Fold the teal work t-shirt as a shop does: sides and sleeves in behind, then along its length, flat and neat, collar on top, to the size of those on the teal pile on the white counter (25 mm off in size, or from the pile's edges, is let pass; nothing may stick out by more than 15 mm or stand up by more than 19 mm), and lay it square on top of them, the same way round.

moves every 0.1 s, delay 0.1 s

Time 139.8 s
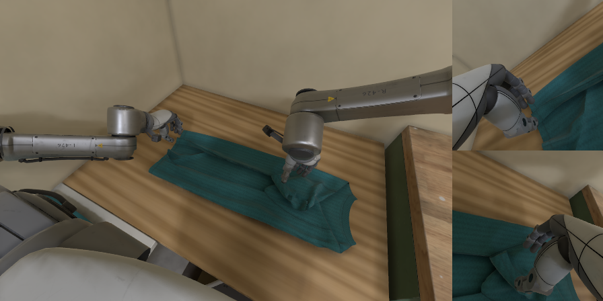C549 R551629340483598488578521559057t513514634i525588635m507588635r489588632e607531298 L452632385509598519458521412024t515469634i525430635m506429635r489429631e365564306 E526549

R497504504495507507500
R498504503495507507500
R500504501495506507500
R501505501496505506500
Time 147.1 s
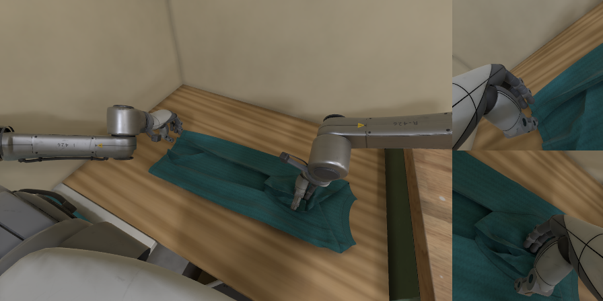C549 R555641322479592467552539576059t513513634i525588635m507588635r489589632e621540288 L452632385509598519458521412024t515469634i525430635m506429635r489429631e365564306 E526549

R494498488
R494497489
R495495489
R495494489
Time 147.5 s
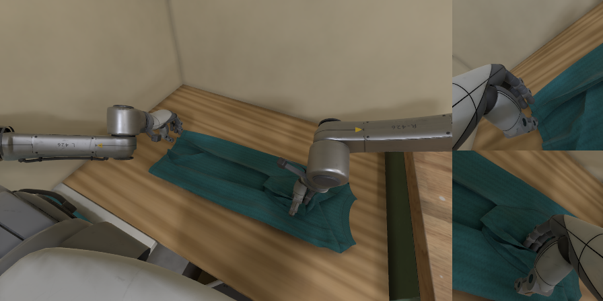C549 R552640318479592468552539576059t513513634i525588635m507588635r489589632e621540289 L452632385509598518458520412024t515469634i525430635m506429635r489429631e365564306 E526549

R495494488
R495495489
R495496489
R494497489e496497503
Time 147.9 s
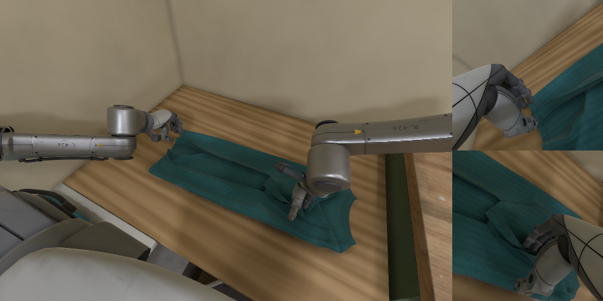C549 R550638314479592468552539576059t513513634i525588635m507588635r489589632e620539289 L452632385509598518458520412024t515469634i525430635m506429635r489429631e365564306 E526549

R494498488e494497504
R494499488
R495501488
R495502489
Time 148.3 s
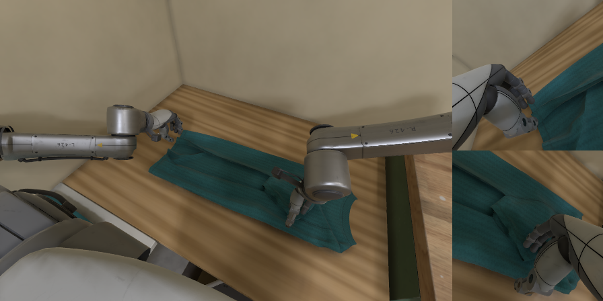C549 R547637309479592467552539576059t513513634i525588635m507588635r489589632e619538290 L452632385509598518458520412024t515469634i525430635m506429635r489429631e365564306 E526549

R495503488
R494503488
R494502488
R494501488
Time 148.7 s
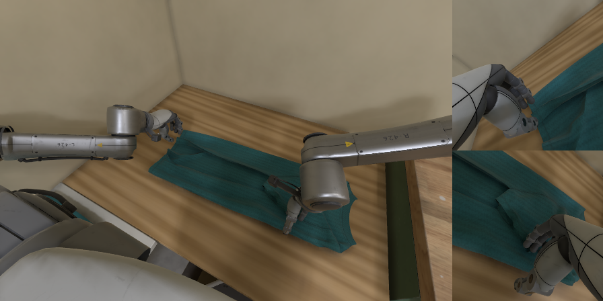C549 R545639304479592467552539576059t513513634i525588635m507588635r489589632e617539292 L452632385509598518458520412024t515469634i525430635m506429635r489429631e365564306 E526549

R495501488
R495501488
R495498489
R496494491
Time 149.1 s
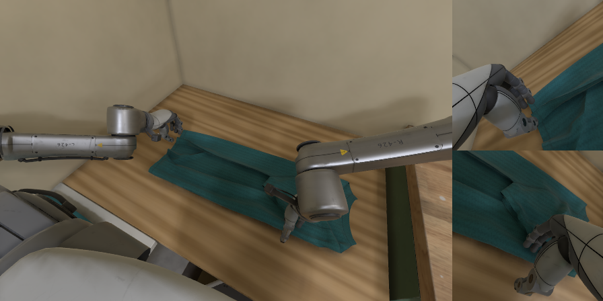C549 R542639300479592467552539576059t513513634i525588635m507588635r489589632e615541293 L452632385509598518458520412024t515469634i525430635m506429635r489429631e365564306 E526549

R497490493
R498488495
R499488497
R500488498
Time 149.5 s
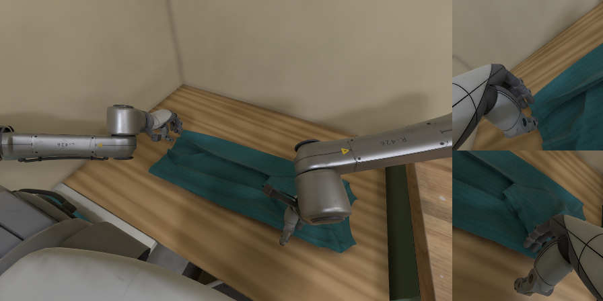C549 R541634298479592468552539576059t513513634i525588635m507588635r489589632e615538293 L452632385509598518458520412024t515469634i525430635m506429635r489429631e365564306 E526549

R501488499
R501488499
R500492499
hold
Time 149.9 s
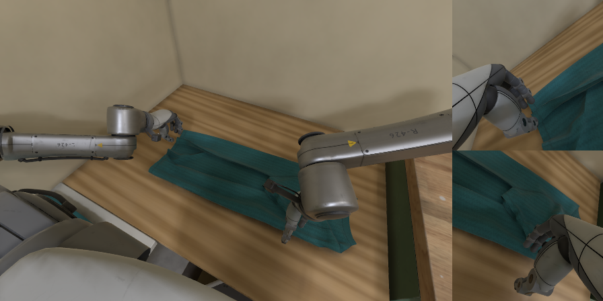C549 R541630298479592467551539576059t513513634i525588635m507588635r489589632e615534292 L452632385509598519458521412024t515469634i525430635m506429635r489429631e365564306 E526549

hold
R501500499
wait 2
R501494499
R501489500
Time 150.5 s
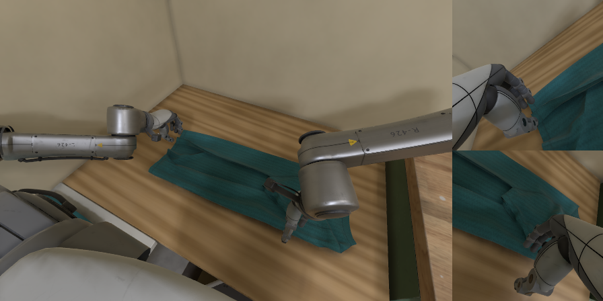C549 R541630298479592467552539576059t513513634i525588635m507588635r489589632e615534292 L452632385509598519458520412024t515469634i525430635m506429635r489429631e365564306 E526549

R501486501
R501487501
R501492500
R501497500
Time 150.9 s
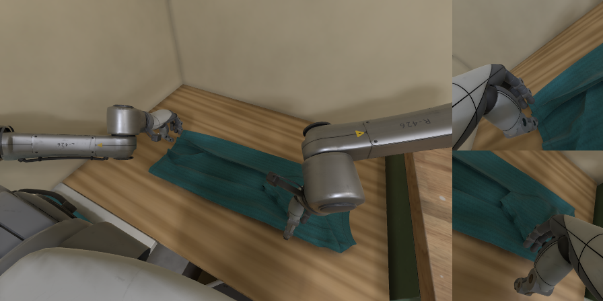C549 R542625299479592467552539576059t512513634i525588635m507588635r489589632e616530291 L452632385509598519458520412024t515469634i525430635m506429635r489429631e365564306 E526549

hold
hold
E502500
E517500
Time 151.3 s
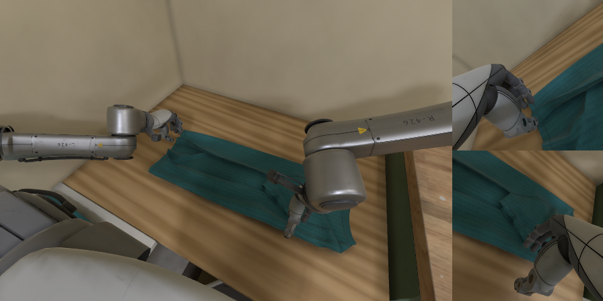C549 R542624299479592467552539576059t513513634i525588635m507588635r489589632e617530290 L452632385509598518458520412024t515469634i525430635m506429635r489429631e365564306 E526549

E544500
E578500
E609500
E631500
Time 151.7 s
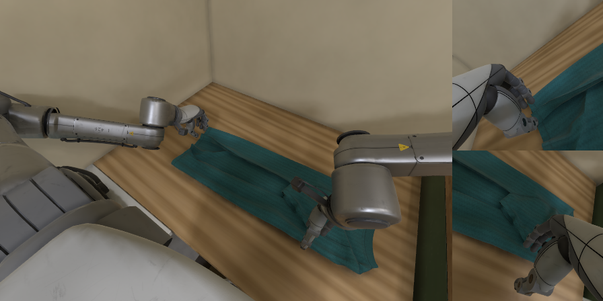C549 R558625286471592474570539560059t513513634i525588635m507588635r489589632e628530257 L494632393513598515436520426024t515469634i525430635m506429635r489429631e389564340 E541549

E641500
E637500
E620500
E591500
